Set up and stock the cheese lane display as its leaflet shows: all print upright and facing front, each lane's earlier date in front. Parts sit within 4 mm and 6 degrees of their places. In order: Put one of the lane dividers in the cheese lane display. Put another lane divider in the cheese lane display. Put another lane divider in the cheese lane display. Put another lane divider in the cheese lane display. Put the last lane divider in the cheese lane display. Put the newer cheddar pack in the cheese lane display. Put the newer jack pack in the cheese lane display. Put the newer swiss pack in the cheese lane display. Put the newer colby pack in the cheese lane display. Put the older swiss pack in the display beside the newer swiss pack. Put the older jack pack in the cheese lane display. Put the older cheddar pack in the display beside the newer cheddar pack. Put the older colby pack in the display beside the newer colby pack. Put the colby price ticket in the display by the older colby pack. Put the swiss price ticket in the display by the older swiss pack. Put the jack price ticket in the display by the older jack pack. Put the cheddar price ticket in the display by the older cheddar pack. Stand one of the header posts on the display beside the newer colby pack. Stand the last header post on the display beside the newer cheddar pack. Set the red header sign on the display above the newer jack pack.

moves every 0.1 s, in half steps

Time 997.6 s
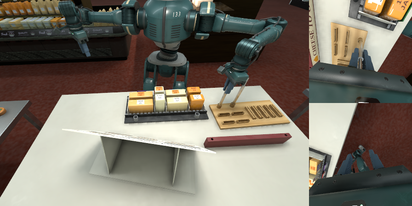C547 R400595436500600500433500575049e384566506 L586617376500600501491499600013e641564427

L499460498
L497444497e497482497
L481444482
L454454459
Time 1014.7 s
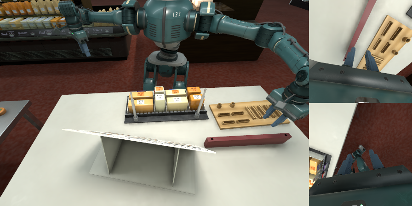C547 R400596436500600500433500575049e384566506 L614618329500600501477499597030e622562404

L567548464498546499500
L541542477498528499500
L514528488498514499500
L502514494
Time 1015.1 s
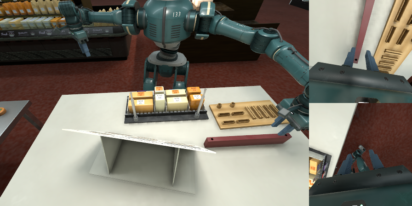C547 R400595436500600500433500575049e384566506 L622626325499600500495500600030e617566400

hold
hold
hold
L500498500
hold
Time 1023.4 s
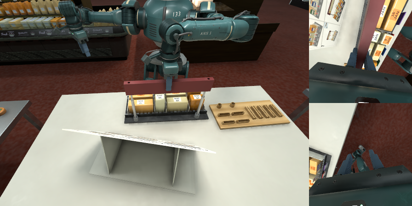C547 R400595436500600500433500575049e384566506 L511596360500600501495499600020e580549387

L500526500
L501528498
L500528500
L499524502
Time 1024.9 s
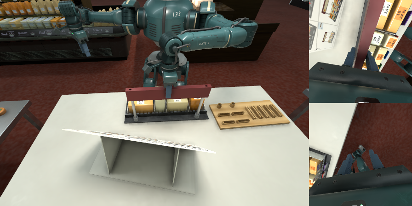C547 R400595436500600500433500575049e384566506 L511604360500600501495499600035e581554387

hold
hold
hold
hold
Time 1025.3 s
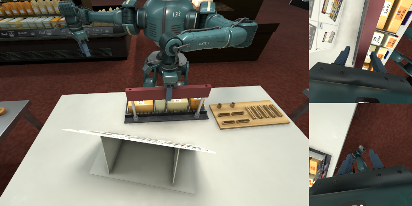C547 R400595436500600500433500575049e384566506 L511604360500600501495499600060e581554387

hold
L500492500
L500478500e499480504
L500462500e497476503
L500448500e496472505
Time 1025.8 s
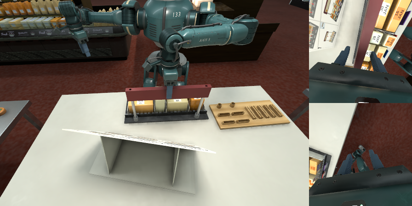C547 R400595436500600500433500575049e384566506 L511600360500600501495499600060e581551387

L503440505
L509436511
L523440528
L544452553
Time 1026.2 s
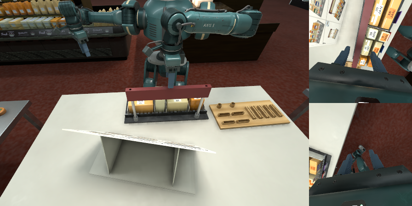C547 R400596436500600500433500575049e384566506 L514587363500600500495500600060e583545389

L561468573
L567478581
L565488581e578494526
L562498578e573496529
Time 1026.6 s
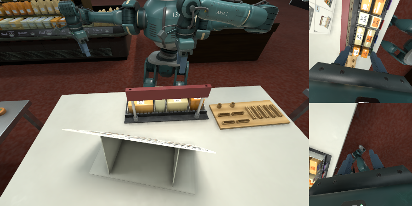C547 R400595436500600500433500575049e384566506 L527582379500600500496500600060e598543393

L552510564e559504524
L531520541
L513520519
L505512506
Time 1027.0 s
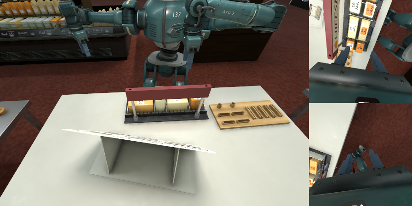C547 R400595436500600500433500575049e384566506 L534585388500600500495500600060e607544397

L502504501502500501500
hold
hold
hold
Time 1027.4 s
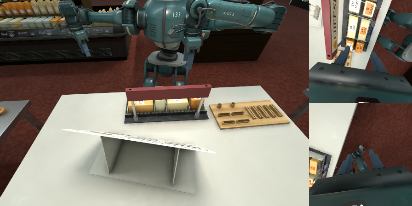C547 R400595436500600500433500575049e384566506 L534585388500600501495499600060e607545397

hold
hold
hold
hold
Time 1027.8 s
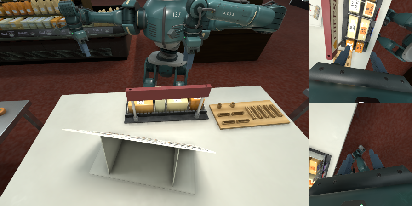C547 R400595436500600500433500575049e384566506 L534585388500600501495499600060e607545397

hold
hold
hold
hold
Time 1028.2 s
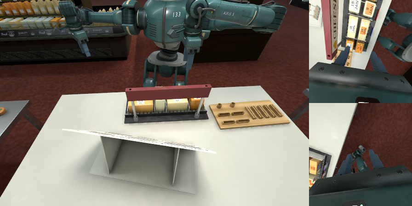C547 R400595436500600500433500575049e384566506 L534585388500600501495499600060e607545397

done
